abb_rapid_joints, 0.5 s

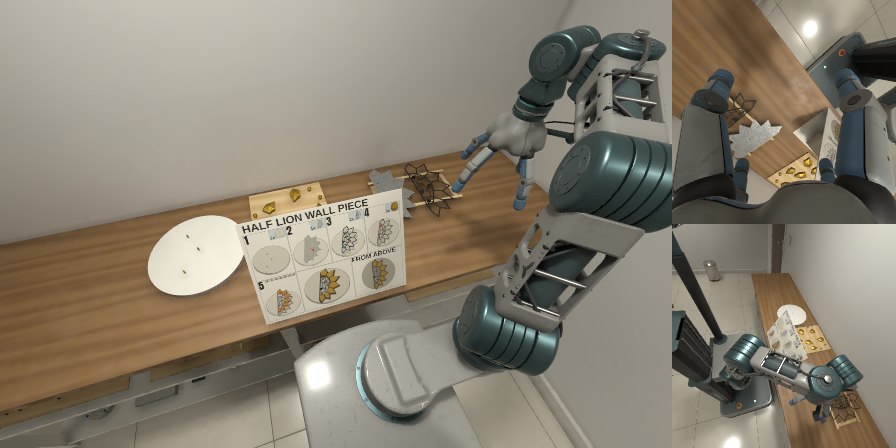R joints 91 -49 13 76 -54 91 -81, 355 -358 317, 0 -1 -100, -5 100 -1, 160, tips 0 -93 158, 93 0 158, 0 93 158, -93 0 158. Torso joints 581. Base. Camera 10 139 746, 59 -19 -79, -30 -95 0
MoveAbsJ [91.3,-49.4,13.1,76.3,-53.6,90.7,-80.9], vmax, fine, tool0;
g_MoveTo 160.4;
Set_thumb [0.0,-93.3,157.5];
Set_index [93.2,0.0,157.6];
Set_middle [0.0,93.1,157.6];
Set_ring [-93.2,0.0,157.6];
Set_torso [581.1];
Set_base [0.0,0.0,0.0];

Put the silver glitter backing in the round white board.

MoveAbsJ [102.7,-71.7,41.5,48.9,-65.2,89.9,-72.0], vmax, fine, tool0;
Set_index [93.1,0.0,157.6];
Set_ring [-93.1,0.0,157.6];
Set_base [0.2,0.0,0.0];
